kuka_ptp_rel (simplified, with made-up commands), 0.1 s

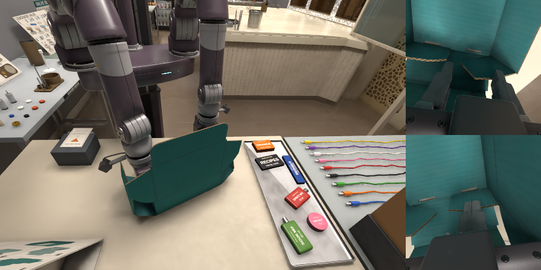R joints -9 50 23 92 -10 7 -72, 472 -127 81, 13 0 -99, 99 1 13, 0. L joints -13 44 23 105 1 8 -78, 390 114 96, -1 0 -100, -100 -1 1, 58. Torso joints 817. Base. Camera 819 -175 581, -65 42 -64, 50 86 6

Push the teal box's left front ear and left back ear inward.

R: PTP_REL {A1 0.00, A2 -0.03, A3 0.04, A4 0.00, A5 -0.12, A6 -0.01, A7 0.13}
R: GRIP(5.0)
L: PTP_REL {A1 0.22, A2 1.12, A3 -0.56, A4 -1.64, A5 0.02, A6 1.08, A7 -0.24}
L: GRIP(58.0)
